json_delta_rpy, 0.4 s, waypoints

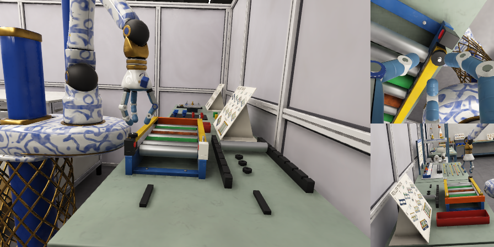R 315 -170 162, 1 -1 -100, -100 5 -1, 39, tips 0 -28 147, 24 13 147, -24 14 147. Base. Camera 486 -837 286, -3 98 -19, 100 4 4

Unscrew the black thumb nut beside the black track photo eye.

{"arm": {"position": {"x": -13.1, "y": -1.0, "z": -19.9}, "rotation": {"roll": 0.3, "pitch": 0.7, "yaw": -6.1}, "thumb": {"thumb_x": 0.0, "thumb_y": -0.1, "thumb_z": 0.0}, "index": {"index_x": 0.3, "index_y": 0.1, "index_z": 0.1}, "middle": {"middle_x": 0.0, "middle_y": -0.3, "middle_z": 0.1}}}
